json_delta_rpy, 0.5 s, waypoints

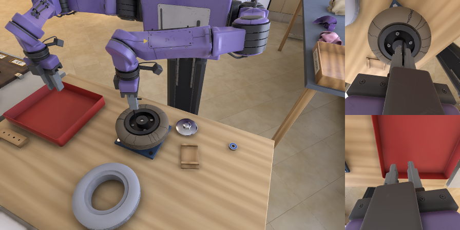R 431 -420 171, 0 0 -100, 0 -100 0, 25. L 456 -102 171, 0 0 -100, -97 -25 0, 8. Base. Camera 898 123 637, -67 -13 -73, -22 98 2

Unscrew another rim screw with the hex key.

{"right": {"position": {"x": 0.0, "y": 0.1, "z": 0.2}}, "left": {"position": {"x": -18.3, "y": 1.1, "z": -0.1}, "rotation": {"roll": 0.0, "pitch": -0.2, "yaw": -79.4}, "grip": 0.00}, "base": {"forward": -0.1, "left": 0.0, "turn_left": 0.0}}
